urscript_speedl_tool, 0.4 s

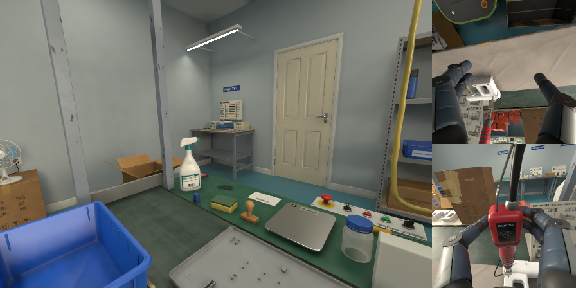R 1103 50 -351, -60 11 -79, -79 0 61, 46, tips 0 -29 144, 12 34 146, -12 33 147. L 1373 215 -249, -22 97 -13, 50 0 -86, 107, tips 0 63 145, 12 -62 147, -12 -61 147. Base. Camera 1139, -1 18 98, 100 3 0

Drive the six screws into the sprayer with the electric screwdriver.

speedl(in_tool([-0.038, -0.002, 0.004, 0.00, 0.00, 0.00]), a=5) # right
rq_move(192) # right
set_thumb([0.000, 0.000, 0.000]) # right
set_index([0.000, 0.000, 0.000]) # right
set_middle([0.000, 0.000, 0.000]) # right
speedl(in_tool([0.000, 0.000, 0.000, 0.00, 0.00, 0.00]), a=5) # left
rq_move(39) # left
set_thumb([0.000, 0.000, 0.000]) # left
set_index([0.000, 0.000, 0.000]) # left
set_middle([0.000, 0.000, 0.000]) # left
set_base([0.000, 0.000, 0.000])
